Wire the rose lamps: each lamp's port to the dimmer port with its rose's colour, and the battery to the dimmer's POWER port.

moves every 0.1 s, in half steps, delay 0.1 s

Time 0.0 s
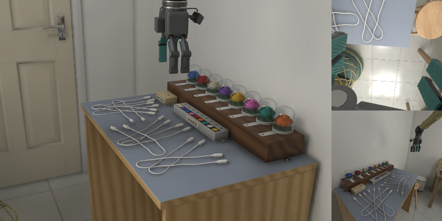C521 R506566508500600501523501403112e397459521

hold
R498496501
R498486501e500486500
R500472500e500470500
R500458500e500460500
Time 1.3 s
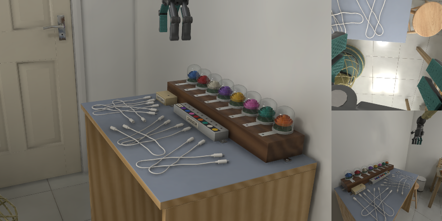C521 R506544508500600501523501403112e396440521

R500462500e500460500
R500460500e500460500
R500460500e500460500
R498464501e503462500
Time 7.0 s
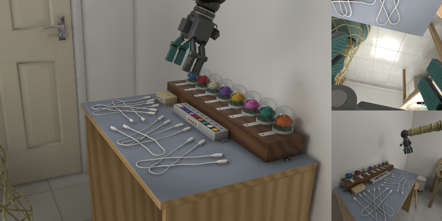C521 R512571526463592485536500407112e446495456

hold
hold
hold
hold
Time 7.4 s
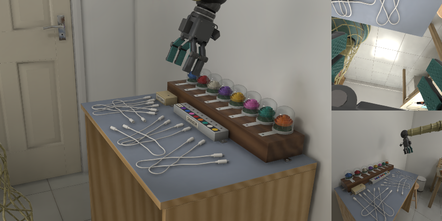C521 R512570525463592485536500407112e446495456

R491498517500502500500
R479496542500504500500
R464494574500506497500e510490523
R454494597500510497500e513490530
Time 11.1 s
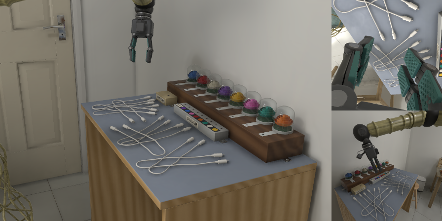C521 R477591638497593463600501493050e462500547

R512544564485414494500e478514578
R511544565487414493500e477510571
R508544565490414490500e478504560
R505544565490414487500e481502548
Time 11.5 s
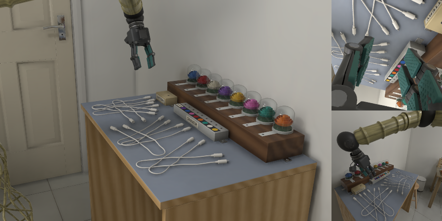C521 R479599650521589459588501547050e457504564

R505544565492416486500e484502535
R503546566496414485500e488500527
R501546563498414484500e494500512
R499548557499414483500e500502503
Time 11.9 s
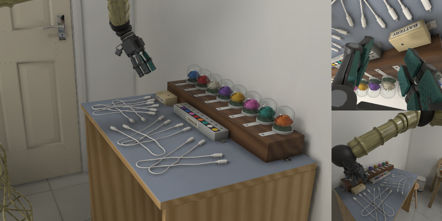C521 R481611667553582479535501594050e454505573

R497552551500416484500e505506491
R497552538505424486500e511508481
R496546524506434488500e516512472
R495532509505452491500e517512469
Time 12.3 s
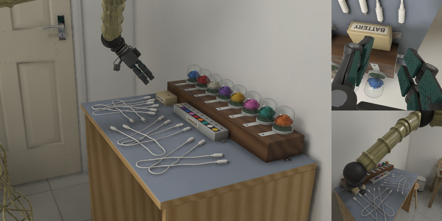C521 R481621678564575516476501597050e454507573

R496520501505470493500
R500510500503486498500
R500504500
hold
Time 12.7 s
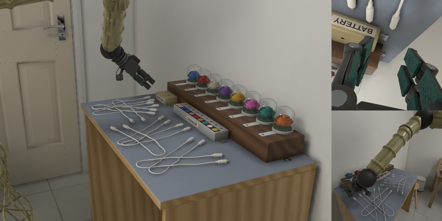C521 R480627679562571534452500588050e456509569

hold
R504520499500498500471
R507542499500496500500
R504548502e505540503
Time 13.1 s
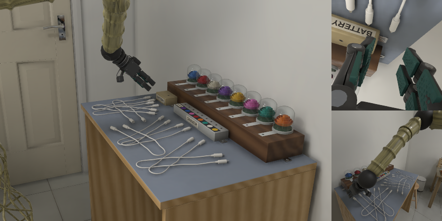C521 R480628679562571534452500588046e457510569

R503538500502498499500
R500532500
R500526500
R498520501
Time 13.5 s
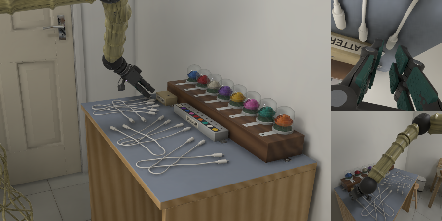C521 R481638679561570536450500587021e457517570

R498514501
hold
R500508500498500501490
R500508500498500501490
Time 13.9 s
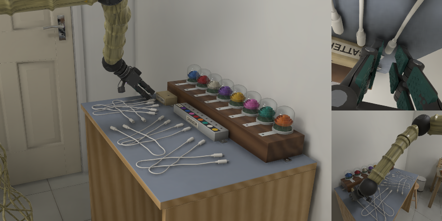C521 R481640679562570536450500587021e457519571

R500508500500500500490
R500508497500500500487
hold
hold
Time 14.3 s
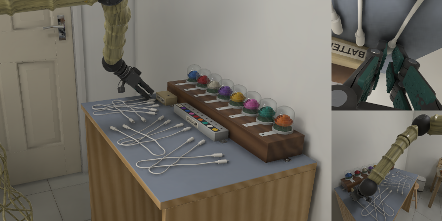C521 R481640679562570536450500587011e457519571

hold
hold
R502496499497500505500e502498496
R502484499495502509500e499478496
R505460493494506512500e496458495
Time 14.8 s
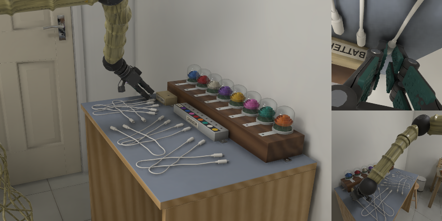C521 R481639679560572535450500587011e457519570

R509444485492516516500e493444495
R516446475490536520500e493456498
R521456468492552522500e496476501
R525472460493564523500e499494498
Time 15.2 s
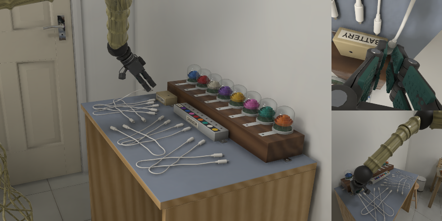C521 R484629675555581520468499595011e456509569

R527478453496570524500e503506495
R529484449498570524500e509516485
R532486447503570523500e514522476
R532490444506570523500e517522466
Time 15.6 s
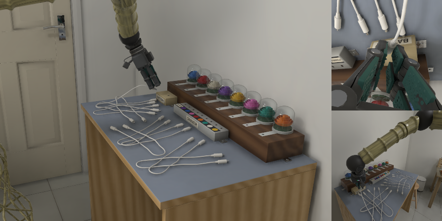C521 R490624665543590493518499598011e457510567

R533488441507570522500e519520460
R531488443510570520500e520518451
R532492440514570517500e522518440
R530492438516568518500e521512430
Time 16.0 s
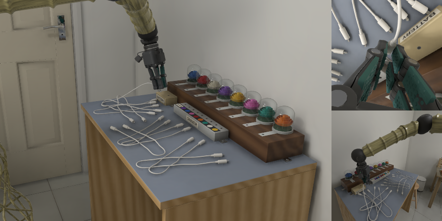C521 R496622654523596483560499580011e461514558

R532490437520568515500e521508420
R528490438520568512500e519508411
R523490436520568510500e517504408
R525492435522570506500e514500401
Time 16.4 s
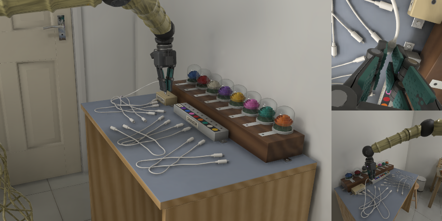C521 R502620641505599490592500539011e466516541

R525492435522568503500e508496397
R523494436523568500500e503490396
R523494439523570497500e499486404
R531500445523570494500e495484415
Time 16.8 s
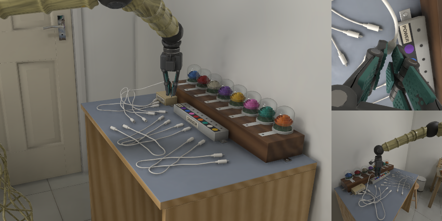C521 R507619626501600506599500487011e468515519

R537506456521568491500e494486441
R544516475519568488500e495490468
R545522493519568485500e499490498
R539522508515564483500e500488523
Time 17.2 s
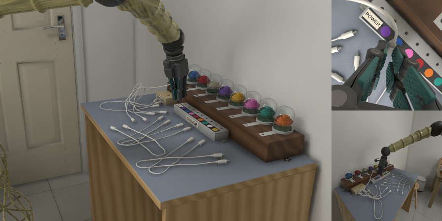C521 R515620617514597518579500439011e466512506

R530518515510556484500
R520514515507540489500
R513508510504524492500
R505504506502512496500
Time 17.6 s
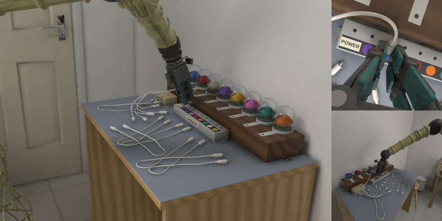C521 R522624619531593518548501412011e467510512

hold
hold
hold
hold
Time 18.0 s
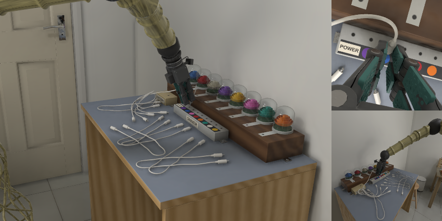C521 R523625619534593517543501410011e467510514

R507516502
R515530506
R520528510
R519516511e504522515
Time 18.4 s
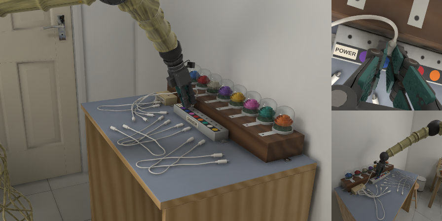C521 R525629620533593517543501410011e467512515

R509512505e502516506
R503516500e502516503
R500514500
R499512498500500503500
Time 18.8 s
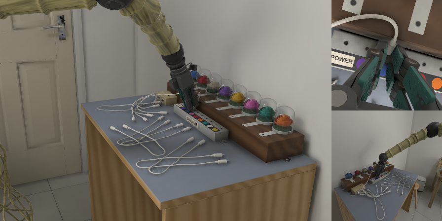C521 R527632621534593517543500410011e468516517

R496506498494500512500
R492502496490502520500
R488500494487502525500
R485500494485500527500
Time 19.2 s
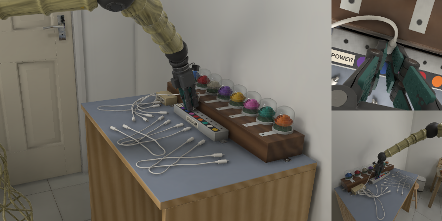C521 R527631621528595514543501410011e468517518

R485502494488498524500
R486504495490500520500
R492506496494500512500
R494506499
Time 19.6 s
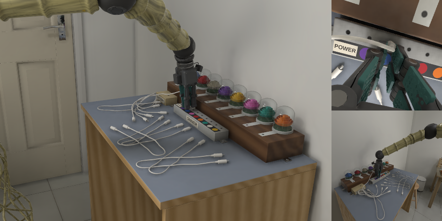C521 R525630620511599506543501410011e468519522

hold
hold
R496512498502500496500e501510489
R493518498505500491500e500502484
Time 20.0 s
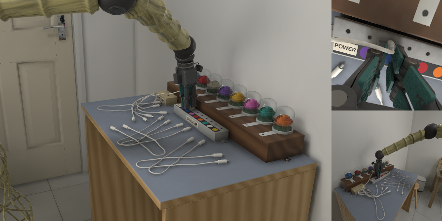C521 R525630620512599506543500410011e468519522

R495520497505500491500e501500492
R496522498
R501522502497500505500
R505522503495500509500
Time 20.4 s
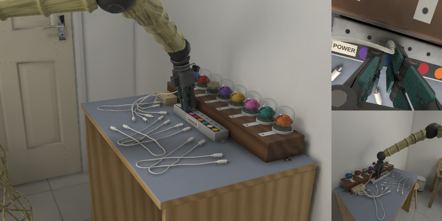C521 R524631620518598509543501410011e468518519

R504524502
R497526500500498503500
R497528500
R497526500498500504500
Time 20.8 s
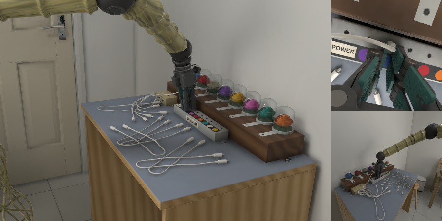C521 R525632620517598509543501410011e468520521

hold
R497524500
R497522500
R498510501
R500498500498500507500
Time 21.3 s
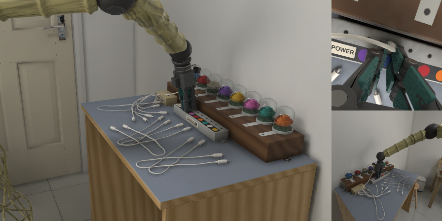C521 R525633620517598509543500410011e468519521

R500496500
R498496501
hold
hold
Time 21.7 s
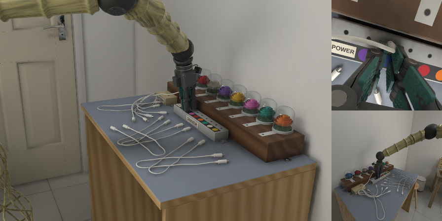C521 R525632620514599508543501410011e468520521

R498496501498498501511
hold
R497496500500500500500
hold
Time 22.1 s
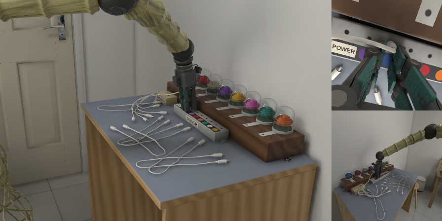C521 R525632620514599507543500410022e468519522

R499494498
R496484498e500494490
R488470494e498482481
R476458488e497470477
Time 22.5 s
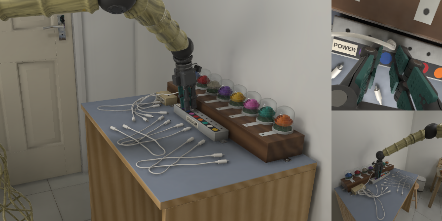C521 R524631620514599507543500410022e468518520

R468452485498494501500
R462450481497484505500
R460452485493464511500
R459456494490442516500e499494486
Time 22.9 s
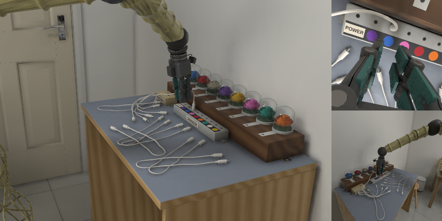C521 R518620616512599507548500412022e467510514

R459464506484428518540e502506509
R460472521479420519540e502508539
R464480536477418516540e502506567
R469488547473418511540e498502588
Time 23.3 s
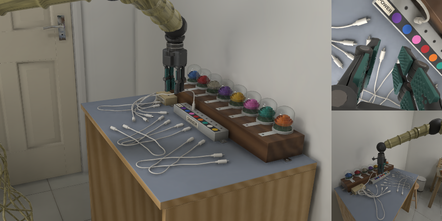C521 R510613616501600501580500440032e467509515

R471494553472418507522e494498599
R472496558473418501500e489494603
R470496559472418497500e484490596
R468494560474418493500e480482592
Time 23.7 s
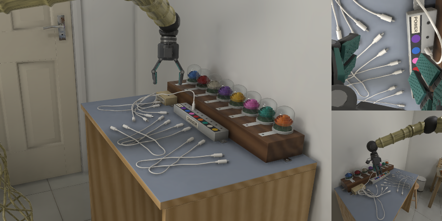C521 R503610628501598479600500506086e466509535

R467496561476420488500e477476584
R465498563476420486500e474472574
R462496562479420483500e473468567
R460496562484420480500e473462554
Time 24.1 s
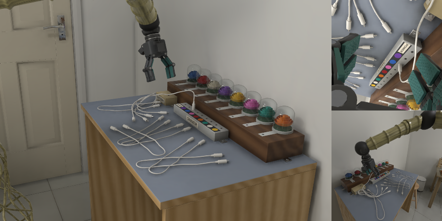C521 R496610641526591468578500563086e461505554

R457498562487420477500e473458544
R456498560490420475500e474458535
R454502559495418474500e478462524
R453510557499420476500e485472514
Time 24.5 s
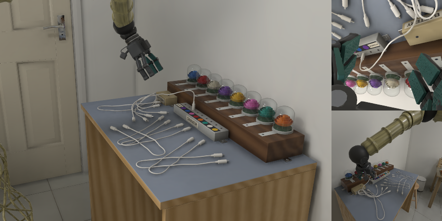C521 R487609655557581484527500596086e455496564

R460518546503424475500e494484502
R469528532506432478500e504500489
R481528518506448485500e511508479
R492522506505464491500e513512477
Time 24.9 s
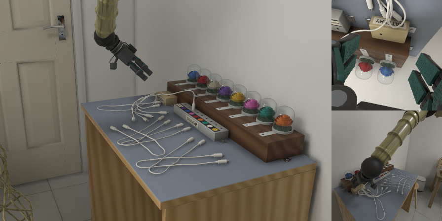C521 R479613665570568521470501596086e453492566

R497514500503480495500
hold
hold
R501500502501500502500
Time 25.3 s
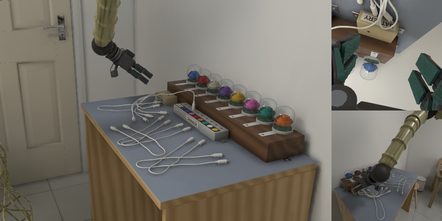C521 R477616666568564535454500589086e455494563

hold
hold
R533522467498498504465
R563544435496498508500e528518438
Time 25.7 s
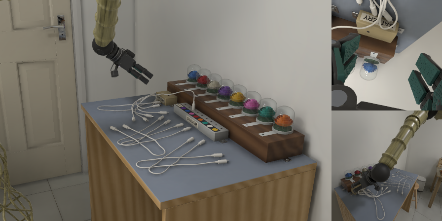C521 R477616666568565536454500589086e455494563

R573548425496496511500e528520432
R560540438496496511500e519512447
R533520467497498505500e509506473
R508506491e502502493
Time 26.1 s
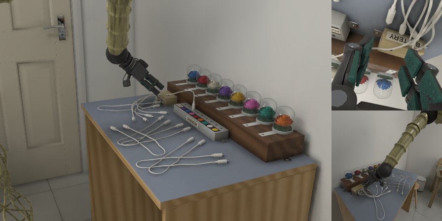C521 R491625652562570535451499587051e460498550

hold
hold
R503522498500500500471
R503542498
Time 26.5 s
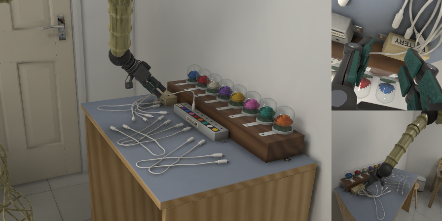C521 R492626651562571535451499587051e460498549

R500546500e509542505
R499540498e507534505
R499532498e505530503
R500524500e504526505
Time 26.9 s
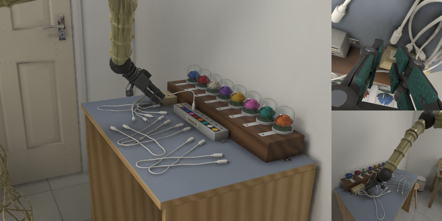C521 R493635651561571535451499587022e462505550

R500520500e502518503
R499516498e503514500
Re501508502
R500506500498500501478
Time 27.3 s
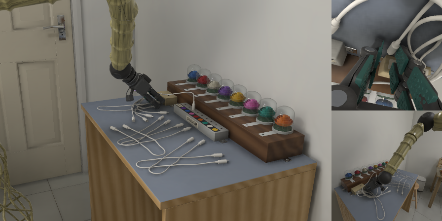C521 R493640651562571535451499587022e463509551

hold
hold
hold
hold
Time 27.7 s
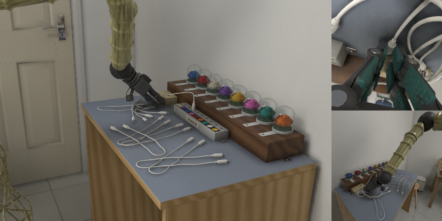C521 R493640651562571534451500587011e462509551

hold
R500500500
R500492500500502500500
R500482500500508500500
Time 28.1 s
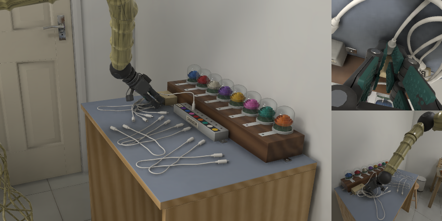C521 R493640651561571534451500587011e462509551

R498470501500516500500
R498468501500534500500e490486526
R498470501500552500500e486498544
R501472502500564500500e482502558
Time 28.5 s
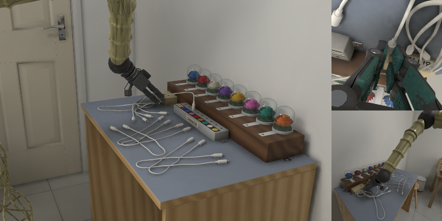C521 R493634651566571526464499593011e461506554

R504472499499568498500e481510560
R503474498499570498500e483518554
R505478493498570501500e487530548
R511480489501572504500e491534537
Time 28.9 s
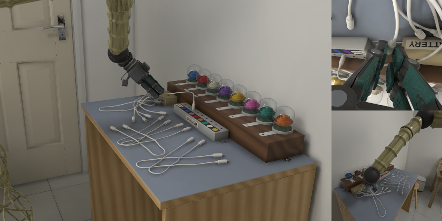C521 R493628650570571492512499599011e458508566

R515480486505572509500e496530521
R519480482511570517500e508534494
R523478477518568524500e518532471
R526482472524568524500e523532452
